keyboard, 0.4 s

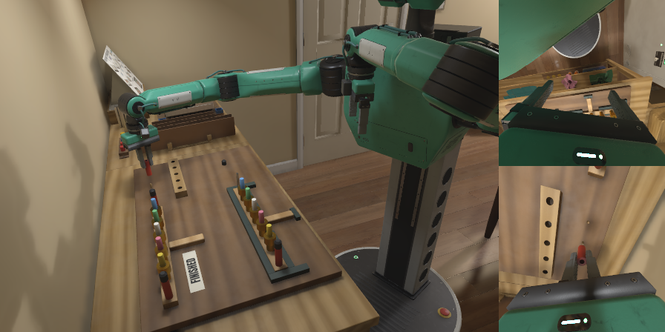R -397 553 1034, -1 100 -1, -75 -1 -66, 17. L 266 384 882, 1 100 1, -6 1 -100, 110. Base. Camera 678, -4 50 87, 100 8 0

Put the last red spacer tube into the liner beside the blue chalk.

R> d90 r39 s21 q12 x4
